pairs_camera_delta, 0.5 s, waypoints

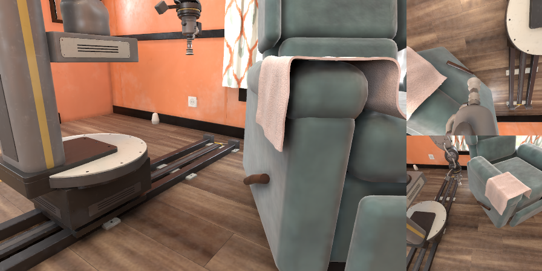R -38 -228 719, 1 98 18, -84 -9 53, 40. Base. Camera 571, 1 -96 -29

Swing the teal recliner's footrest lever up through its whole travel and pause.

position x=-1 y=+111 z=+33 | base forward=+0 left=+0 turn_left=+0.0
